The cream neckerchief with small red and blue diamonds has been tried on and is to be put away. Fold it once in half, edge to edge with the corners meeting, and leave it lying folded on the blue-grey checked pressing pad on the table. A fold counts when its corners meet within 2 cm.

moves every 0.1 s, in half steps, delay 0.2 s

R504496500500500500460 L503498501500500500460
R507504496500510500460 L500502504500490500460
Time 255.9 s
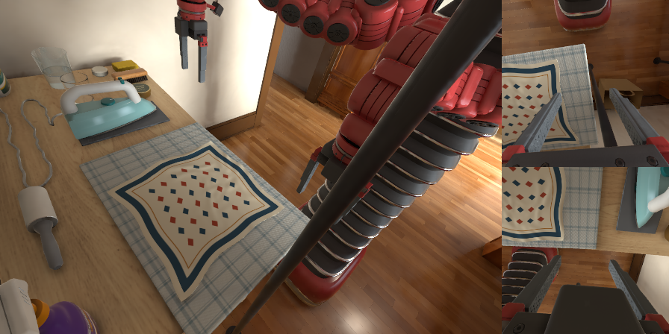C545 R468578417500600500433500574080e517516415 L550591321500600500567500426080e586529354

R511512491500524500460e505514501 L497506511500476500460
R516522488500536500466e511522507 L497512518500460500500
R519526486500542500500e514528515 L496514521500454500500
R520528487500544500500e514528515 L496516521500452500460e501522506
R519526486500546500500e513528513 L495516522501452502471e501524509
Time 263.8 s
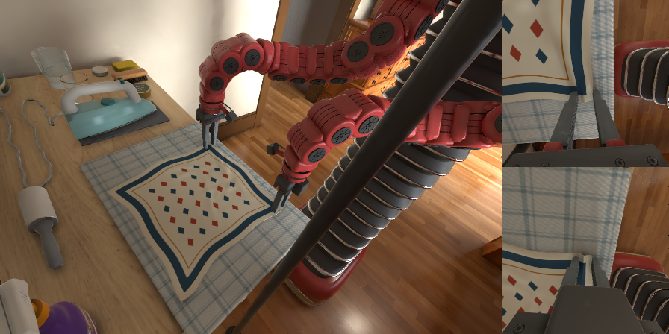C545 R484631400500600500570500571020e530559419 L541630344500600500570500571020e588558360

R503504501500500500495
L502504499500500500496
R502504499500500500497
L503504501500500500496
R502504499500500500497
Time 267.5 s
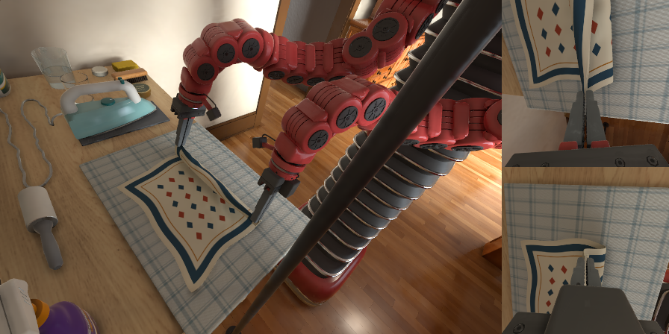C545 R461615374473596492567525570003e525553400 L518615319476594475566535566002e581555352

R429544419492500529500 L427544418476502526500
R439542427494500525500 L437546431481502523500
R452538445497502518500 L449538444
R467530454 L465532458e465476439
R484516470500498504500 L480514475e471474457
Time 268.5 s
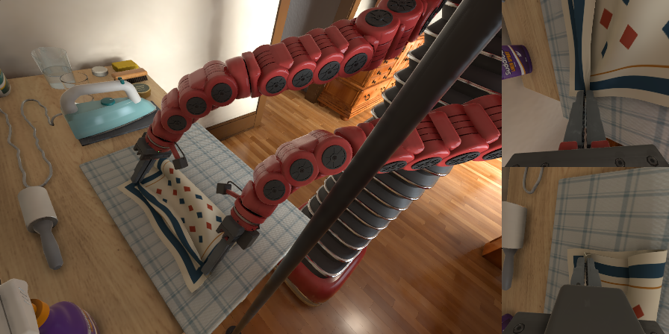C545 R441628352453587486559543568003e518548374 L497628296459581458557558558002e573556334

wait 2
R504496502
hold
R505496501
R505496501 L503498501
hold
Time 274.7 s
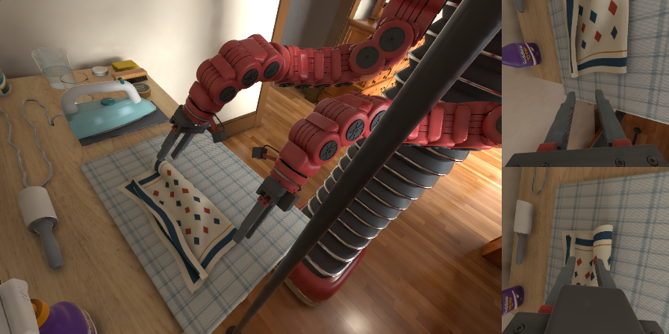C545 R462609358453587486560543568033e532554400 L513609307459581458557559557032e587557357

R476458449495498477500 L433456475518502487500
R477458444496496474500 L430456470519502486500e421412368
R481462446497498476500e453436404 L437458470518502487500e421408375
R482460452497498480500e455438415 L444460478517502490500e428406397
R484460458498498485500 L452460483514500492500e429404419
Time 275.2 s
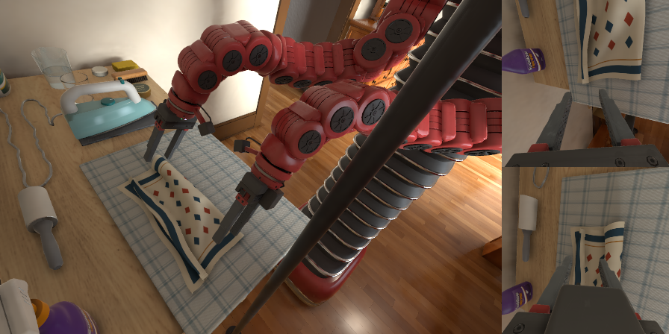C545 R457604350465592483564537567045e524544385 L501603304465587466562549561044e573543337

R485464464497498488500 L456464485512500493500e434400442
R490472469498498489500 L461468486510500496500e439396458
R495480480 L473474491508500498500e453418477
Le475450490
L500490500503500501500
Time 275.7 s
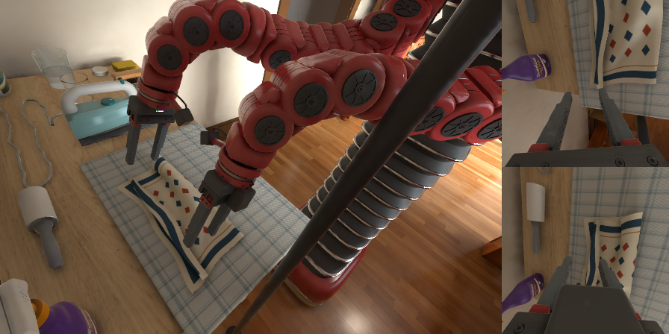C545 R453597341476595480567531568045e517531372 L491597299470592473565540565044e560523325

R501494502
hold
R502496499
L504498502
hold
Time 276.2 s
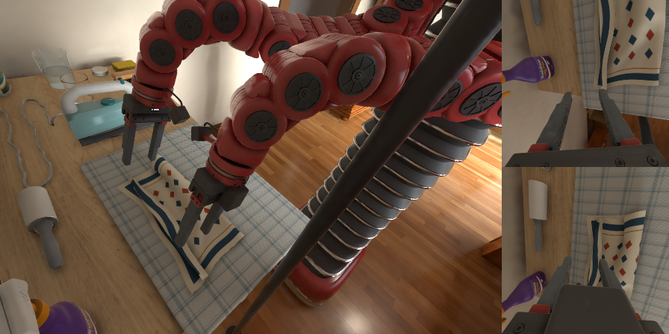C545 R453596341476595480567531568045e516531372 L490595299471592475565539566044e559522325

hold
R503498498
hold
hold
R503496501
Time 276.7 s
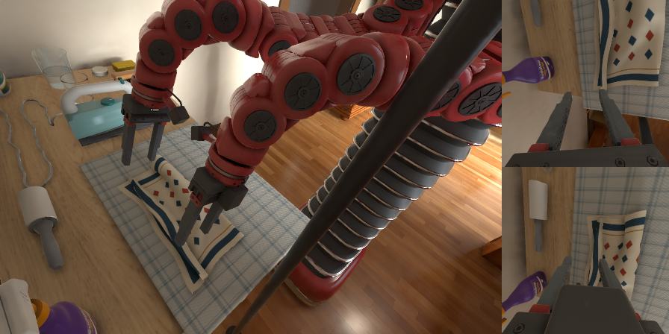C545 R453596340476595480567531568045e516531372 L490595299471592475565539566044e559522325

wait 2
R504500500 L507500500
R503512501e498506492 L506512499e499510498
R503528501e496522493 L504528500e497528499
R503548501e496542493 L504548500e496544500
R503560501e497554495 L504562502e495554503
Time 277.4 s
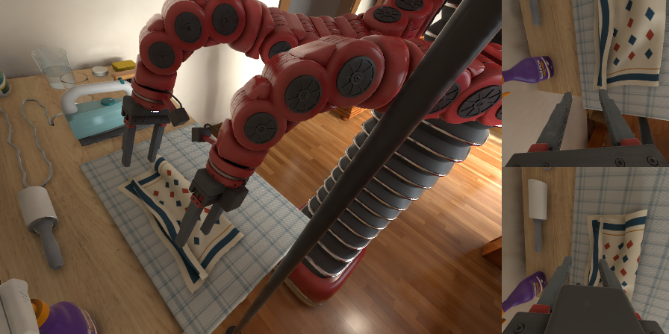C545 R453598340476595480567531568045e516532371 L490598299470592475565539566044e559524325

R503562501e497556495 L504562500e496554500
R504558500e497554495 L504558500e497554499
R504554500e497552495 L506554499e497552499
R504550500e497550495 L507552500e497550499
R503548501e495548496 L505548501e497548499
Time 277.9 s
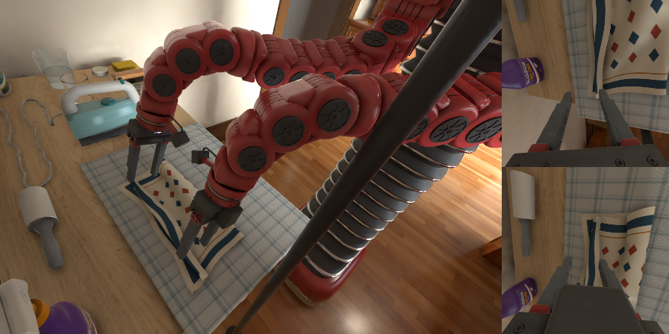C545 R453612340476595480567531568045e516545371 L489611299470592475565539566044e558536325

R503544501e495546496 L505544501e499548498
R503534501e497542495 L505534501e501544497
R504518500e497526495 L504520500
Re499508494 L504506500
hold
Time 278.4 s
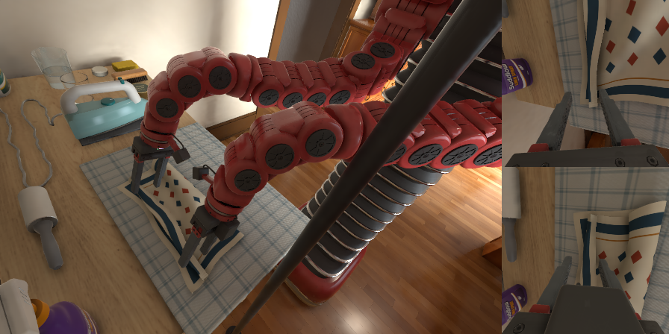C545 R453621340476595480567531568045e516555371 L490620299471592475565538566044e559546325

hold
R503498501
hold
R503500501
R502510503 L505510501
R502522503 L505522501
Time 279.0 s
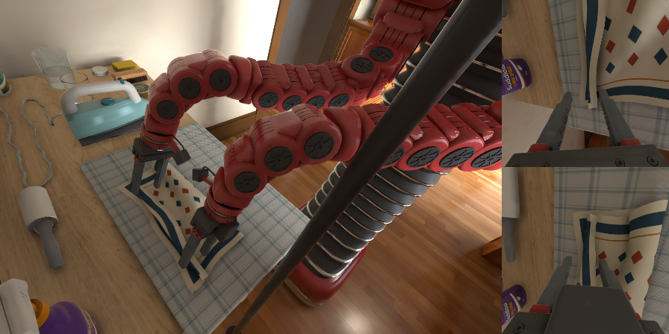C545 R453621340476595480567531568045e517555371 L490620299471592475565539566044e558546325

R502530503 L505530501
R504528502 L505528501
R504520502 L505518501
R503512501 L504510500499500503500
R494504494 L499502494498500504500
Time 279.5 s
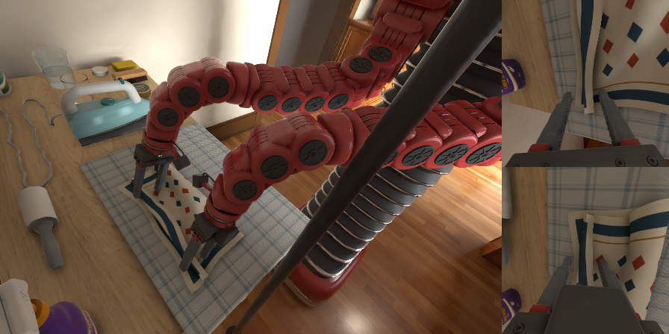C545 R453627341476595480567531568045e516557371 L490626299471592475565538566044e557548326

R485500491498500504500 L494498487494500506500
R475494490495500508500 L490494483492500510500
R469490495492500510500 L492490479488500512500e517524494
R463484497489500513500 L494488478488500514500e524536493
R458480497488500514500 L494482478487500517500e530540496
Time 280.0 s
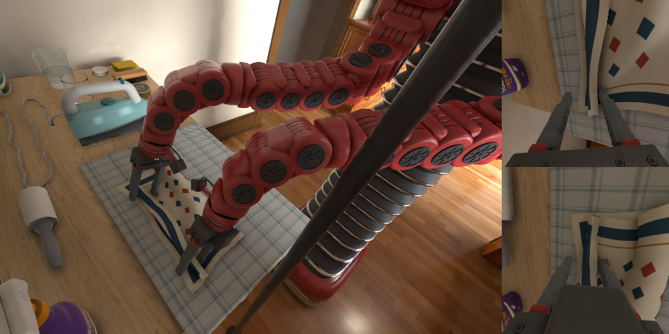C545 R449627339473594478566534567045e514555370 L488626297467590471563544564044e558551326

R453482500488500514500 L493484476485500518500e531542500
R450486502488500514500 L492486475484500519500e528542504
R450494502488500514500 L489492471484500519500e521548508
R452502501488500514500 L490498469484500519500e520552509
R453502500488500514500 L491502470485500518500e517550508
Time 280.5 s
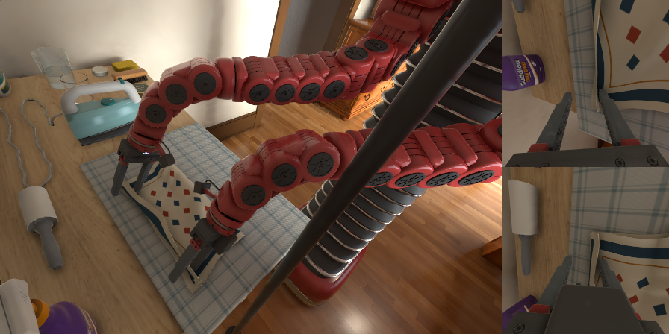C545 R438625339464589471562546564045e510554374 L485624292456581462556558559044e565560326

R455494499488500514500 L491498473485500518500
R471486499493500511500 L493488481489500513500
R488476500 L498476489
R504462502500500500500e499470494 L507462500502500496500
R514450512504500495500e504452491 L513452511510500489500
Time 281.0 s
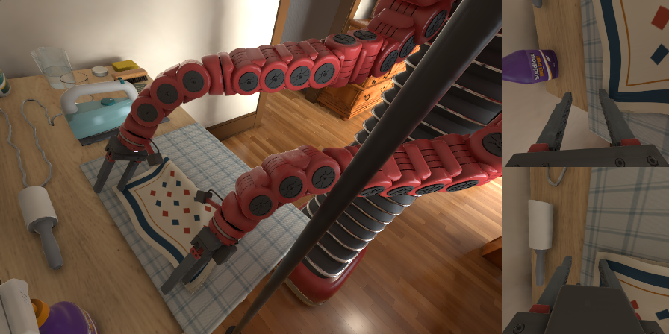C545 R429624339457583465557555561045e505552378 L483623286447572455549569553044e568569328

R527440526506500491500 L522440529515500482500
R543436537508500490500 L530436545518500480500
R557434552510500489500 L543436563519500477500
R568436562510500489500 L553440575519500477500
R565448561508500490500 L551450576516500481500e501458525
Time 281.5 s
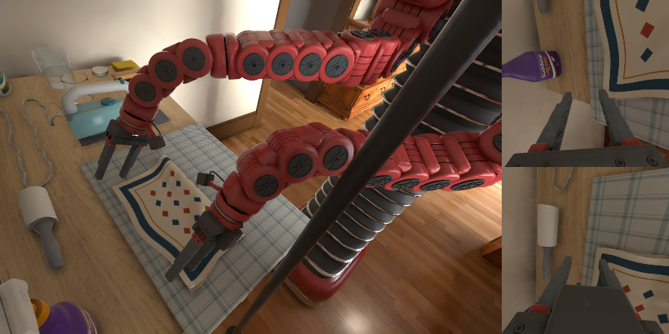C545 R434613345461586468560550562045e509538375 L487611292456582463556557560044e567558328

R555464551 L542462561512500486500
R539474542506502494500 L532476548509500488500
R533480539e516470511 L527482540505500490500
R528484527e505462511 L522484531505500492500
R520488514e499464510
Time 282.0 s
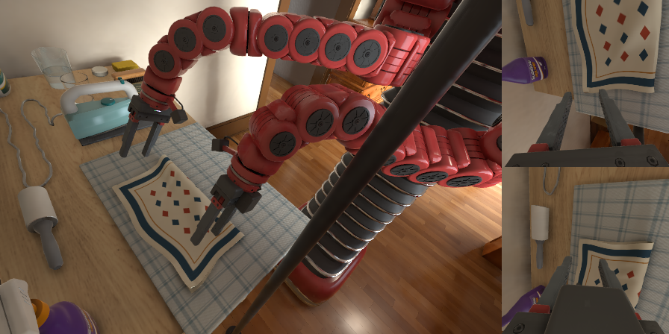C545 R445605355465589472562545564045e518530377 L496604305465589470562546564044e568552334

R513494502502498499500
hold
hold
L503498501
hold
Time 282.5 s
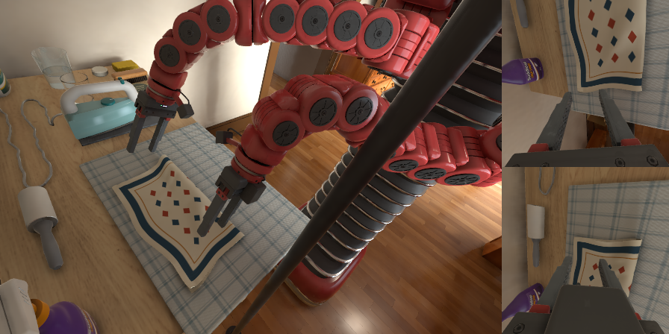C545 R447604357466590472562544565045e518526379 L497603308467590472563543564044e568552336

hold
R504496502e493492504 L503498501
Re491490505 L501498502
R504496502
hold
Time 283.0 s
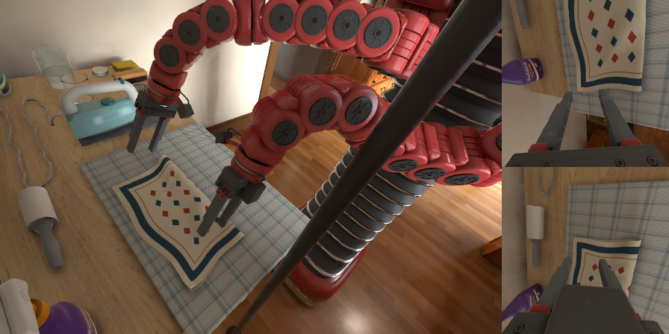C545 R447604357466590472563544565045e518525379 L497603308467590472563543564044e568552336

hold
hold
hold
hold
hold
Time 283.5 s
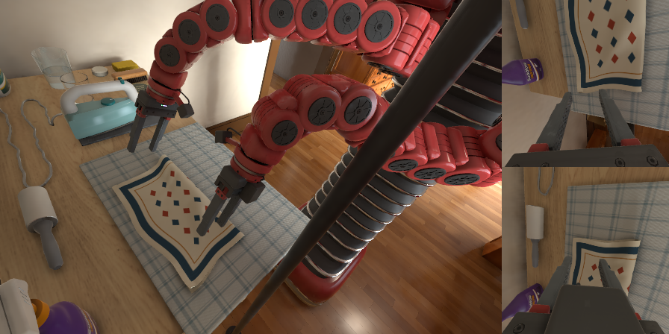C545 R447604357466590472563544565045e518524380 L497603308467590472563543564044e568551336

hold
hold
hold
hold
hold
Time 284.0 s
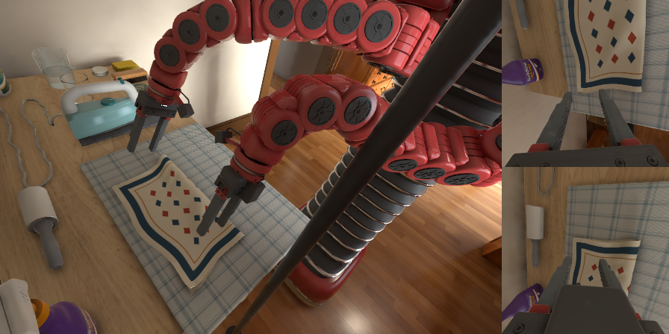C545 R447604357466590472563544565045e518524380 L497603308467590472563543564044e568551336

done
